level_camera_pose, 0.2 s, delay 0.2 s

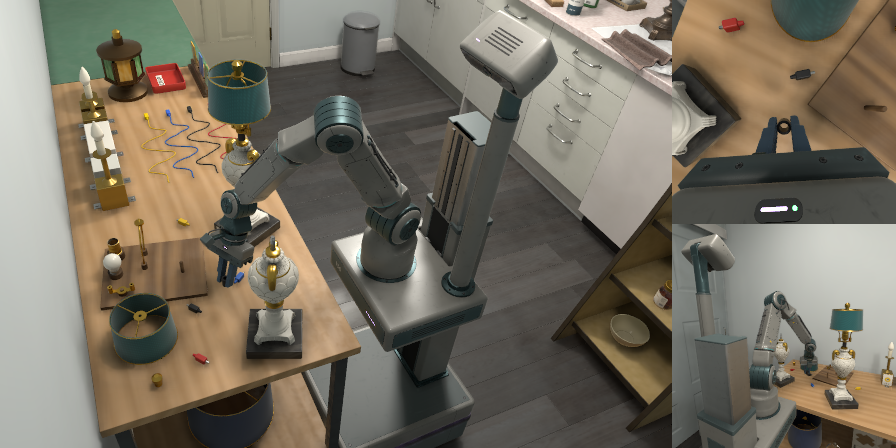R -226 1130 1021, -18 95 -25, -82 0 57, 18. Base. Camera 1204, 4 67 74, 100 -5 0
R444783505482595475418500557018 B500500500

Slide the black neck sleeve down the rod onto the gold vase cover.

R449754500481595476421500562015
